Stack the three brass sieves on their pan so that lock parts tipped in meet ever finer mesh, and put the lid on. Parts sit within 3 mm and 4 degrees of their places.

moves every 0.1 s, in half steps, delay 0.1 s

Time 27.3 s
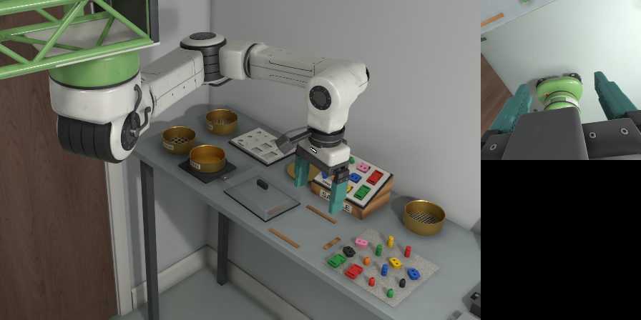C532 R546686517500600500558500418094e486638573

hold
B501501500
B504503500
B508505500
B511508500
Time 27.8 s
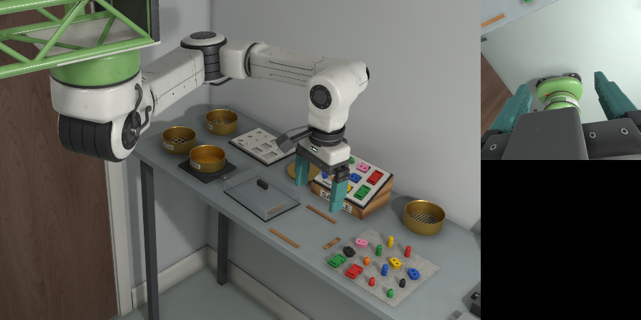C532 R546686518500600500558500418094e486638574

R500500500 B515511500
B518513500
B521516500
B525518500
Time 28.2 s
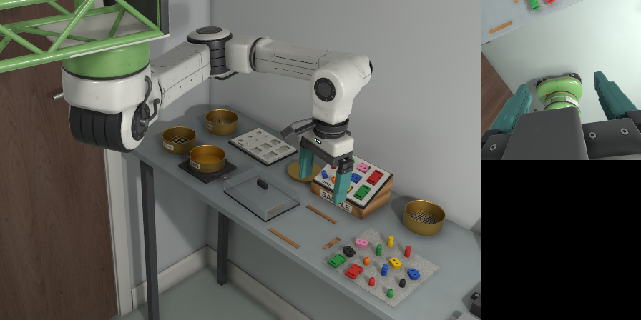C532 R549686527500600500558500418094e489638581

B528520500
B530522500
B532523500
B534525500
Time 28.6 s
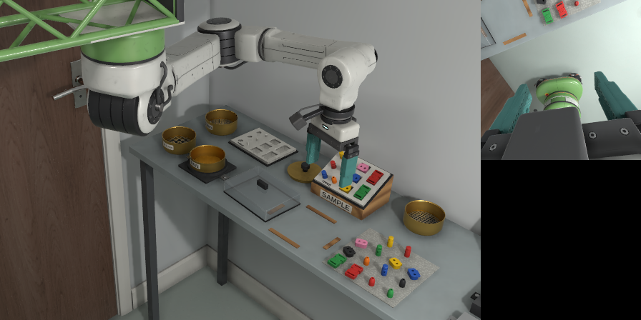C532 R554686542500600500558500418094e494638595

B536526500
B537527500
B538527500
B538527500
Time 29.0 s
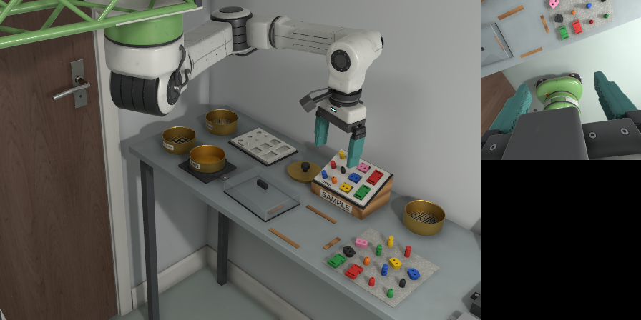C532 R560686560500600500558500418094e500638614

B538528500
B538528500
B538527500
B537526500
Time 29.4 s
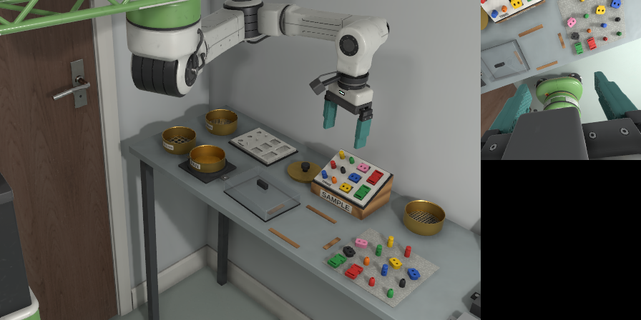C532 R567686580500600500558500418094e507638634

B535526499
B533525500
B532523500
B530521500
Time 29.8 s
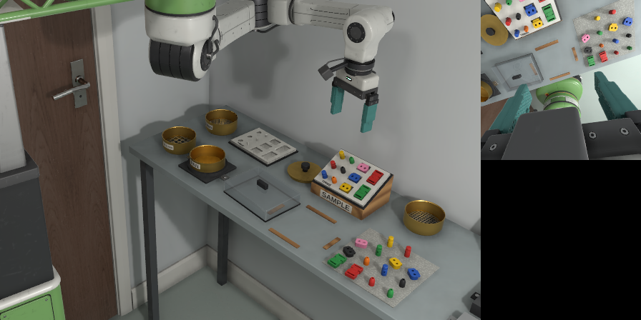C532 R573686599500600500558500418094e513638652

B526519500
B523517500
B521515500
B518513500
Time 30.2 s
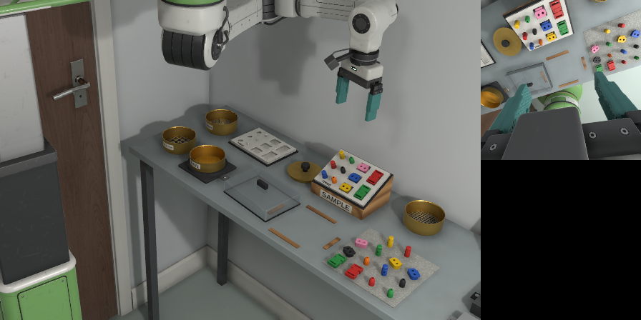C532 R577686610500600500558500418094e518638666

B514510500
B510507500
B506504500
hold
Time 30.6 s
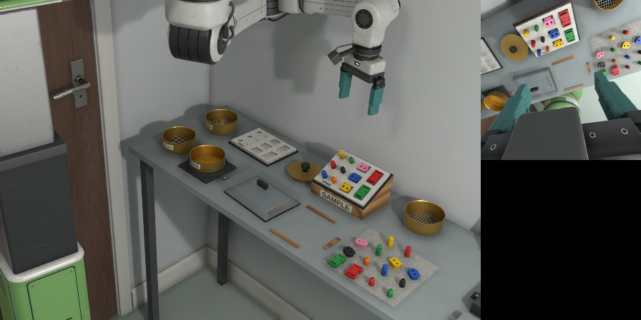C532 R580686618500600500558500418094e520638674

hold
hold
hold
R490504510500500500460
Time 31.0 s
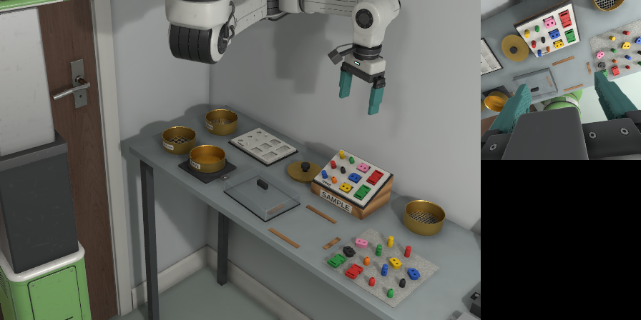C532 R580686618500600500558500418094e521638674

R479512524500500500460
R460524546500498500460
R444534562
R434540573500498500500e396520528
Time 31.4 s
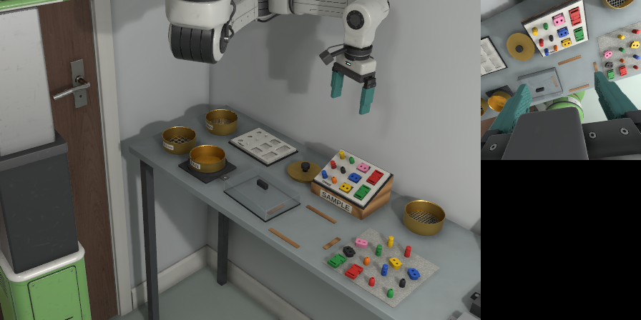C532 R574690625500600500558500419090e514640677

R431540577500496500460
R430540579500496500460
R430542579500496500460
R430542579501496502462e393516499
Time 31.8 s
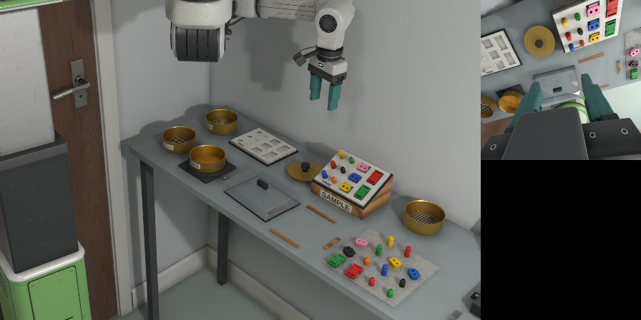C532 R560699642500600500560499420054e490646682

R429542580501496502500e392514493
R429542580500496500500e395510487
R430542579500496500500
R430542579501496502500
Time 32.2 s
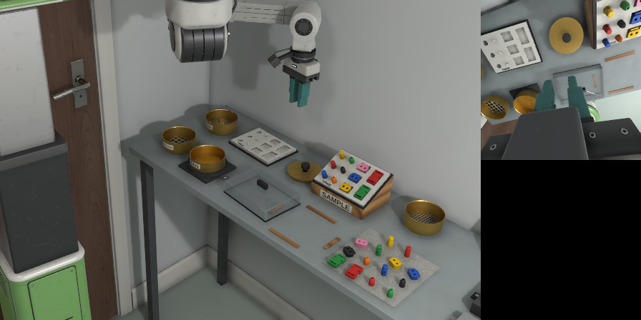C532 R545708659500600499562499422020e467649680

R430542579501494502500
R429542578
R430542579502496499500e430508471
R430542579502494499500e440504472
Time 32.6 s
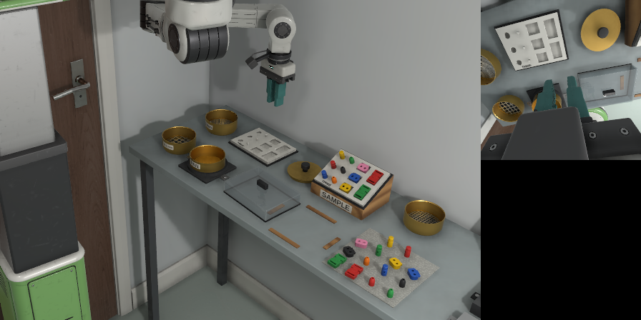C532 R532716673500600500565500424020e450653675

R430542579e448504474
R430542579500496500500
R430542579500496500500
R430542579500496500500
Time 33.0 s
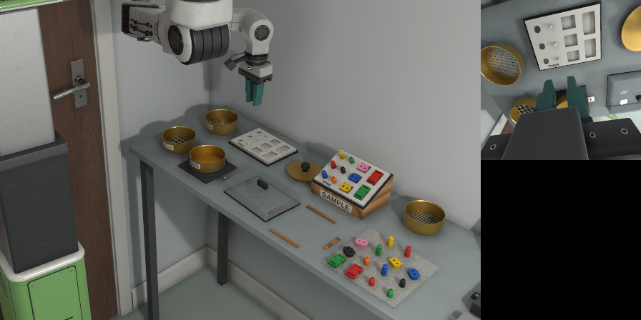C532 R515726693500600500567500426020e438654669

R429544578501496502500
R430544579503496501500e486510487
R432542578502496499500e493510492
R432542578500496500500e499514494
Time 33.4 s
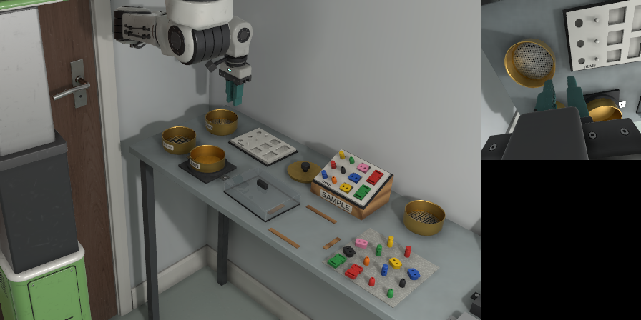C532 R501736709500600500569500428020e434658665

R433542576500496500500e505516497
R441538566
R450532554
R468522537
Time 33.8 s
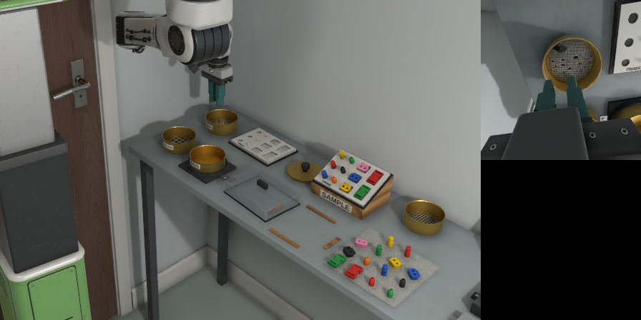C532 R487744724500600499571499430020e435661665

R482512524503498501500
R493506511
hold
hold
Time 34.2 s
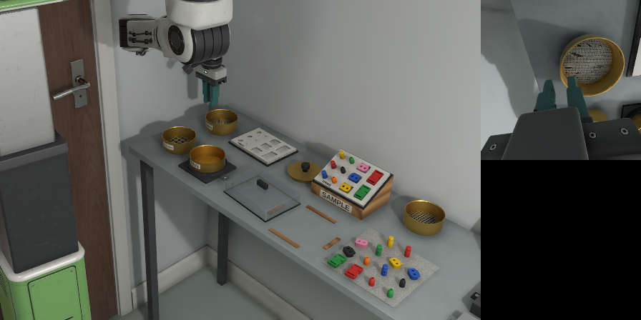C532 R483747729500600500572500430020e437663665

R501514497
R502530499
R503546498
R502550499
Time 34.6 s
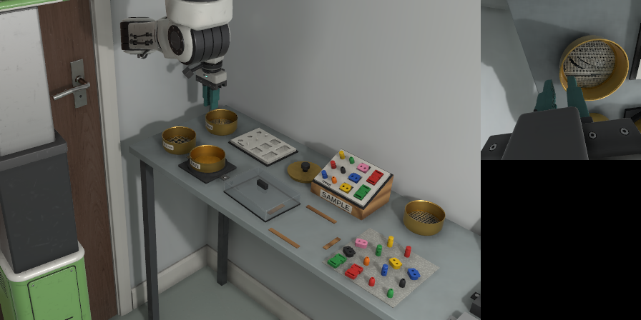C532 R483751729500600500572500430020e438665665

R501544497
R500530500
R500516500
Re502496503
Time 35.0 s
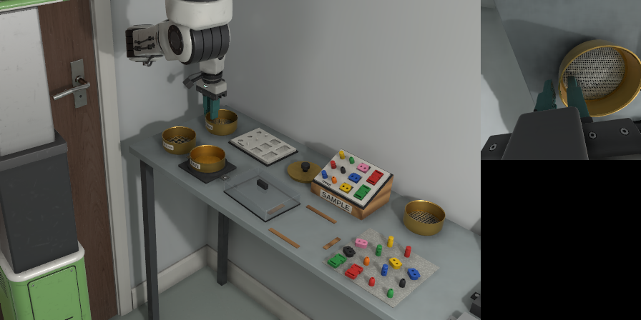C532 R484759728500600500572500430020e441670665

hold
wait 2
R500498500500500500480
hold
hold
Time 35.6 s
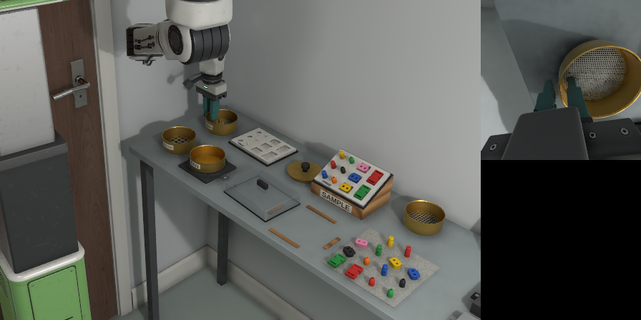C532 R484760728500600500572500430020e441669665

R500500500
hold
hold
R500494500
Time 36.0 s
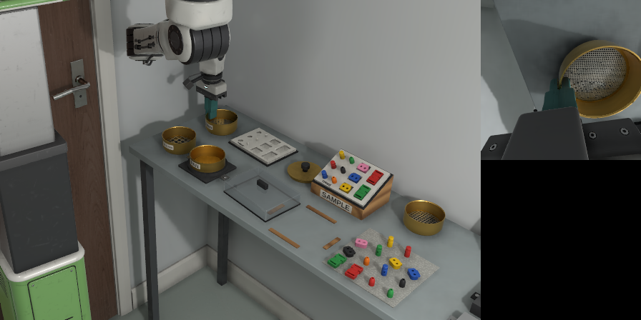C532 R484760728500600500572500430004e441669665

R500480500
R499456498
R498432492
R498418476
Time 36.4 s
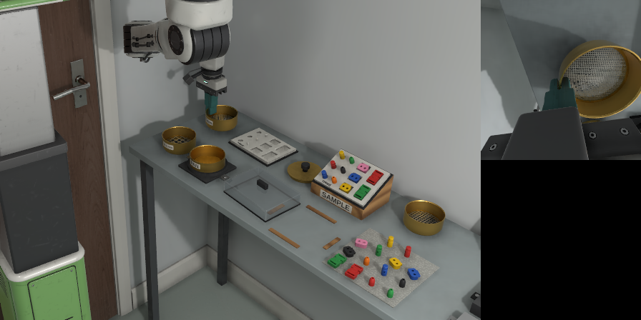C532 R484756728500600500572501430003e439667665

R494420453e443456482
R490436430e436462470
R487456410e435476459
R488476399e438486453
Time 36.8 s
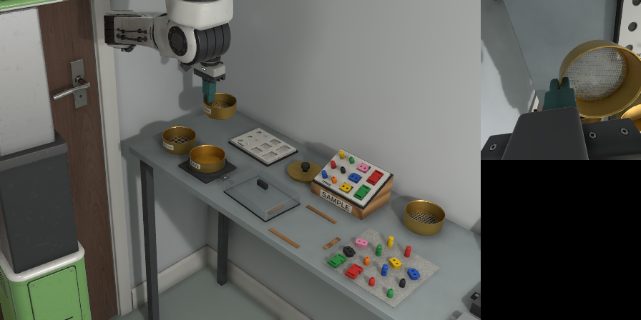C532 R482739717500600501572501430003e428659661

R486490395
R485502393
R486510395
R487518397
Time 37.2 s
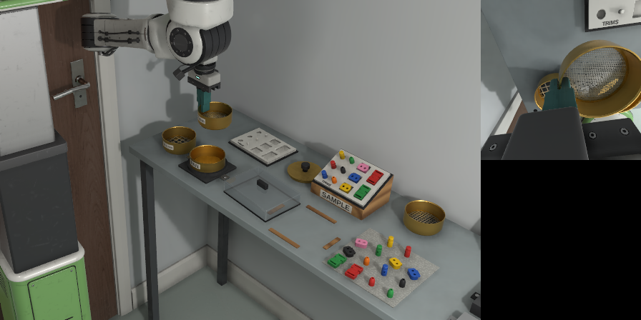C532 R479738695500600501572501430003e415657650

R488522399e463508448
R489522409
R489518425
R493514444
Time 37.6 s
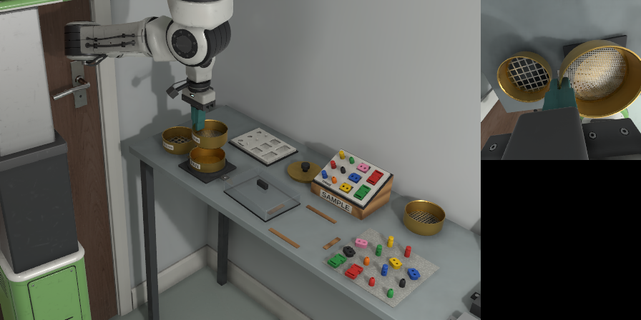C532 R476742676500600501572501430003e407659639

R495510464
R498506480
hold
hold
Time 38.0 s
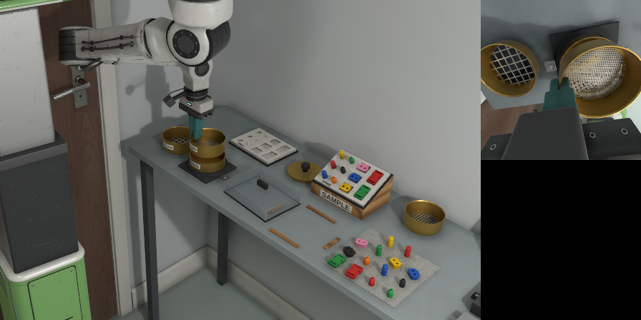C532 R475744669500600500572500430003e405661633

hold
R500500500
R500506500
R500510500
R500510500
R500508500
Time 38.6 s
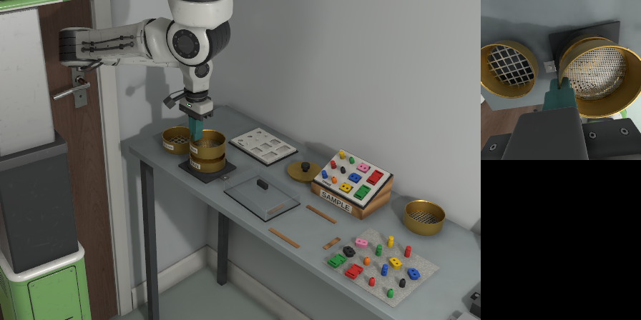C532 R475745669500600500572500430003e405661633

R500508500
R500510500
R500510500
R502510499
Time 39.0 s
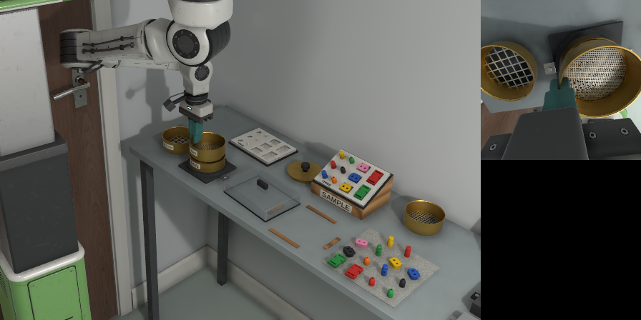C532 R475748669500600500572500430003e405663633

R502508499
R500508500
R500510500
R500508500
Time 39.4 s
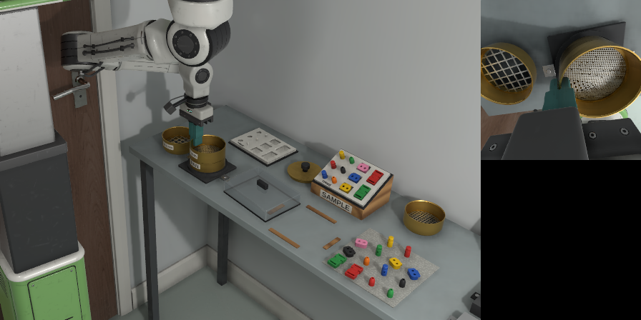C532 R475750669500600500572500430003e406664633

R500498500500500500500
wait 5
R499500498500500500517
hold
hold
hold
hold
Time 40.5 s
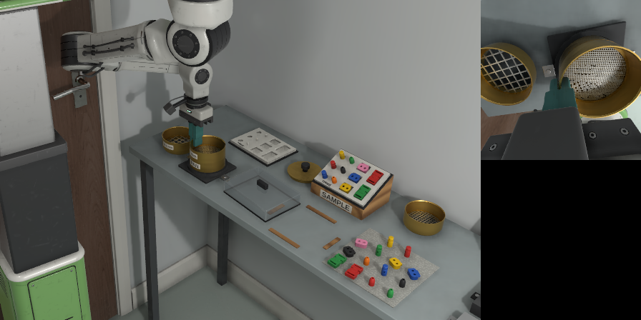C532 R475750669500600500572500430003e406664633

hold
R500496500
R500484500
R500466500
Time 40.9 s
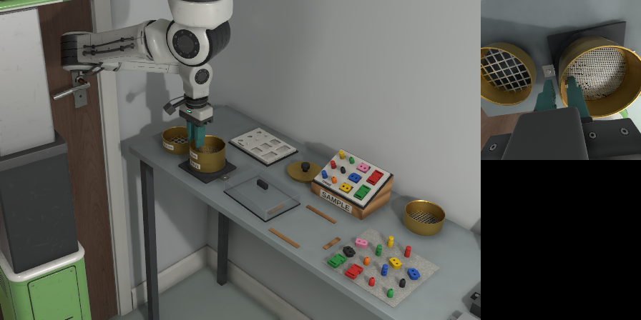C532 R475750669500600500572500430020e406664633

R505444497
R517426490
R541426474500498500500
R566436458
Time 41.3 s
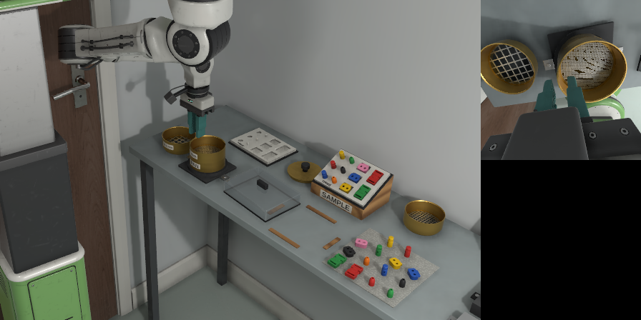C532 R477739668500600500572500430020e404659634

R583448448502496499500
R591460445502494499500
R596470442502494499500
R597476440502494499500
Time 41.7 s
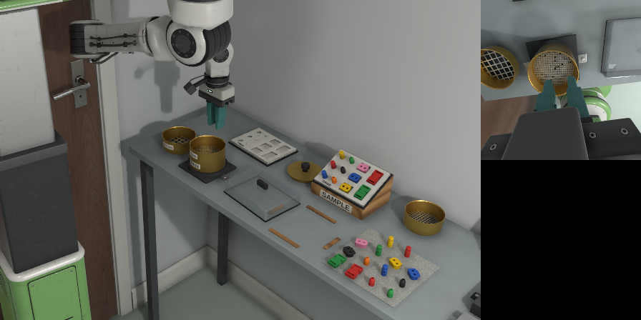C532 R490728659500600501573501432020e411660644

R598482441502494496500e593542569
R598486441501492497500e608544567
R600488442502492499500e626544566
R600492442503492498500e637522569
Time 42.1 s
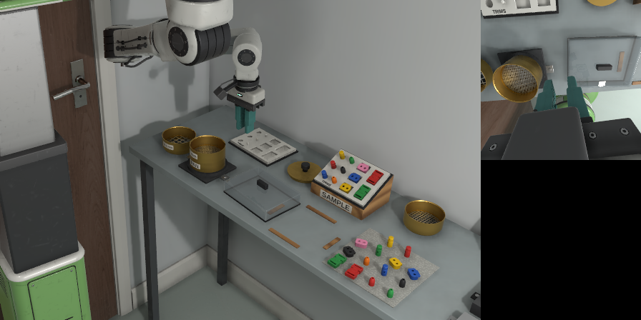C532 R513723646502600503577501436020e431669659

R600496442502492496500e646496568
R600498445502490496500e651492554
R602500446502490496500e655492537
R602502444503492498500e654494522
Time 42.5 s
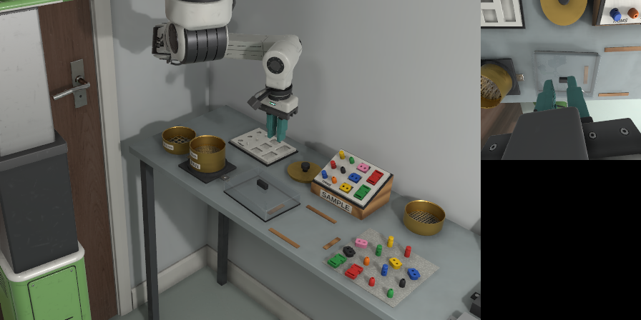C532 R535722634503600505581501441020e462671672

R602504446503492498500e647506503
R603506447502492496500e633518483
R604510449502492496500e623522473
R603512450502492496500e616516465
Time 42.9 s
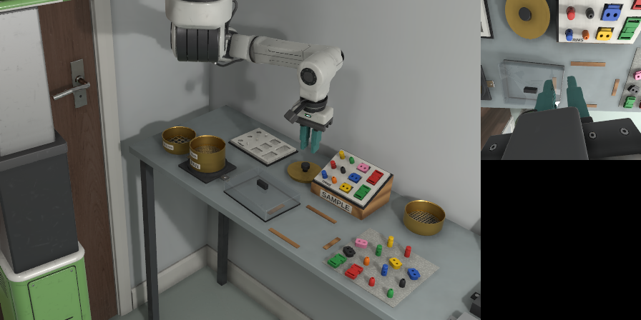C532 R554723624503600508584501446020e493672673

R602516453501492497500e608514459
R604518456502492496500e601510455
R605524458502492496500e596506450
R604528461503494498500e589504446
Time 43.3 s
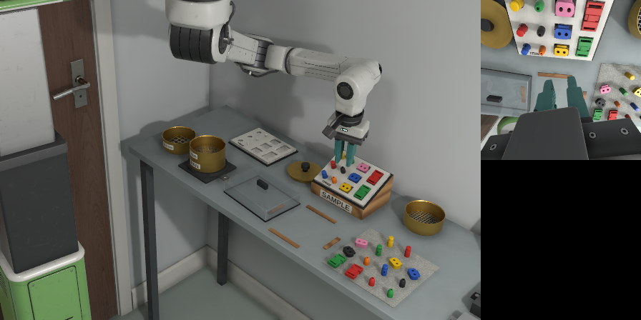C532 R578727612504599510588501452020e517675665

R604534468502494496500e581502444
R605540474502494496500
R601548483
R595556493501496497500
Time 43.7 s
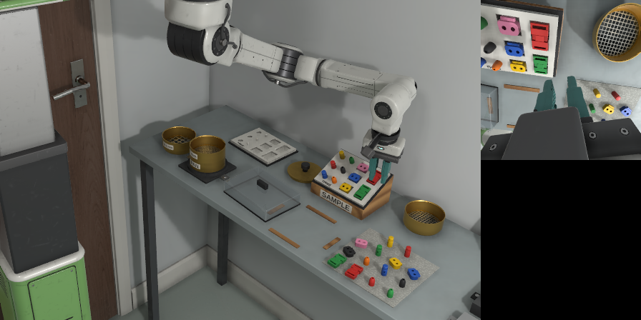C532 R597733605505599511590501456020e535675653

R577558506
R557554515501498497500
R536540518
R519526517
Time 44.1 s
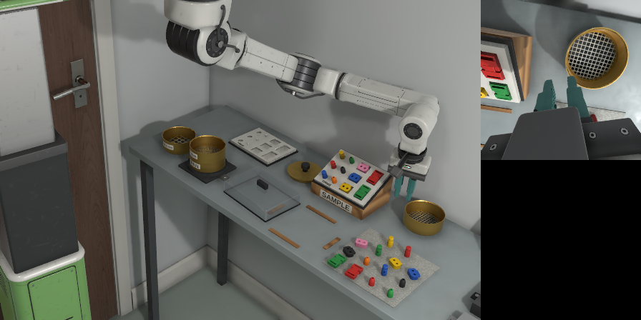C532 R617746604505599512591501459020e545677642

R507512512
R503504505
hold
hold
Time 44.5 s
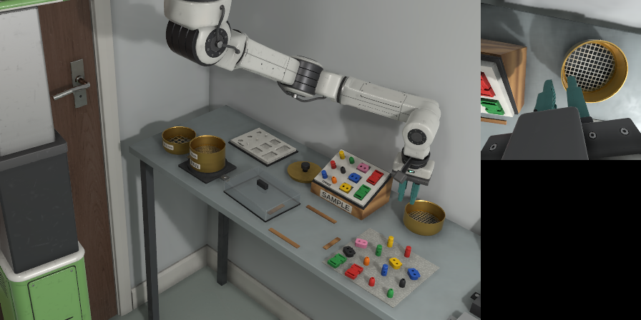C532 R619749606506599512591500459020e545678640

hold
R502510499
R503524498
R502538499
R501542502
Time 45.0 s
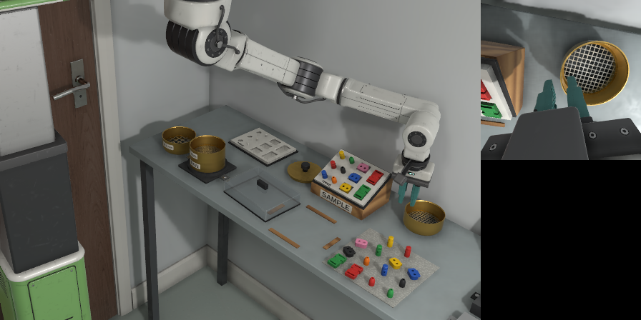C532 R620752606506599512591500458020e545679639

R501536502
R500524500
R500512500
hold
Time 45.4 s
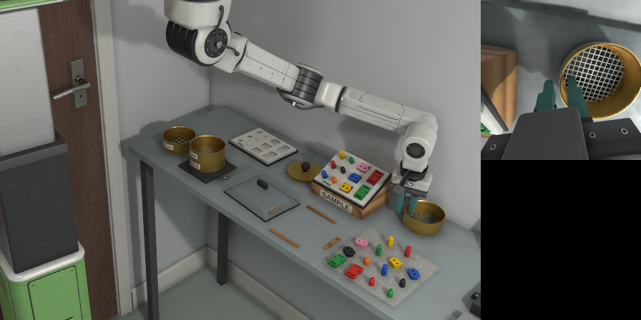C532 R620759606506599512591500459020e545682637

hold
hold
hold
R500498500500500500480
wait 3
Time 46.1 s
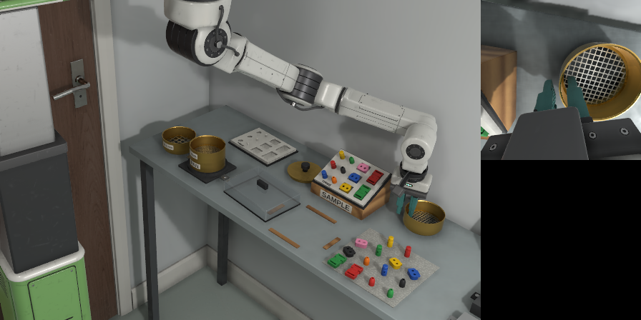C532 R620760606506599512591500458020e545682636

hold
hold
R499498498
R499484498
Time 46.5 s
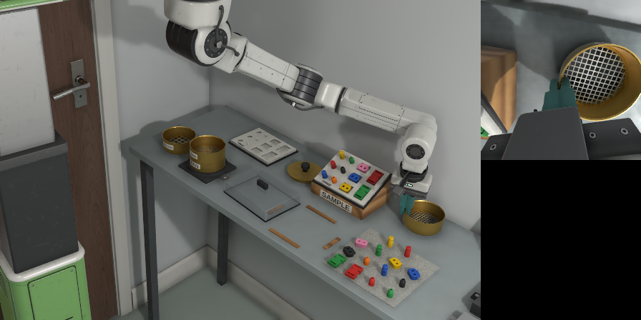C532 R620760606506599512591500459004e545682637

R500464500
R499434503
R497408502e502466531
R481398507e494462542
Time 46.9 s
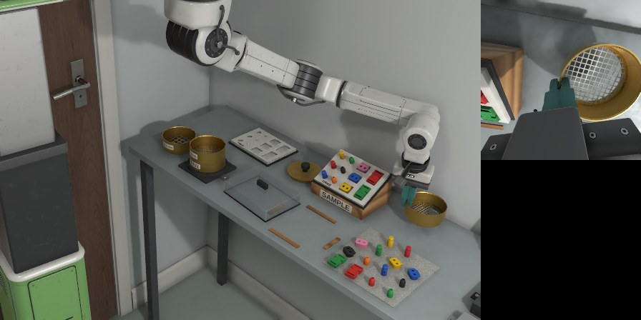C532 R620750606506599513591500458004e545680639

R462402515e481466550
R438414524
R419428533
R406448538
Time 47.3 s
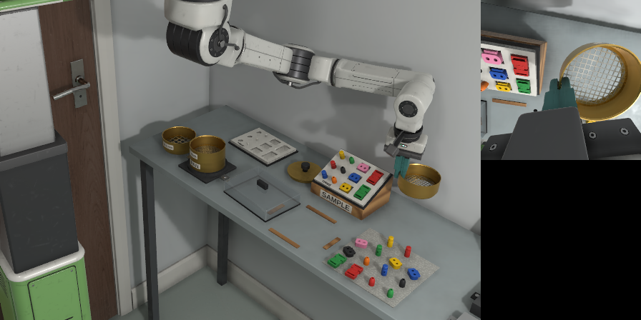C532 R610730610506599513591500458004e541674649

R398462540e421500559
R395472542e417484564
R393478543e414472563
R392486541e405480555
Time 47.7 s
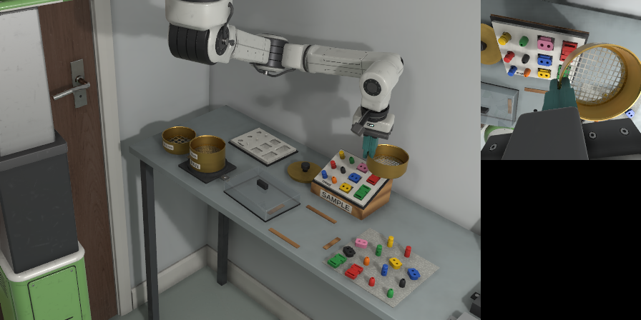C532 R589723619506599513591500458004e524672662

R391492542e396494544
R392496544e387500535
R392500544e381498529
R391502542e376496521
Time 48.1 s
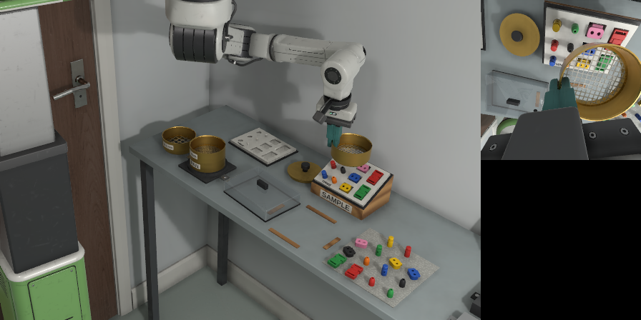C532 R567721628506599513591500458004e503670673

R391506542e369492513
R393508543e364486504
R393508543e360480493
R393510543e356476482
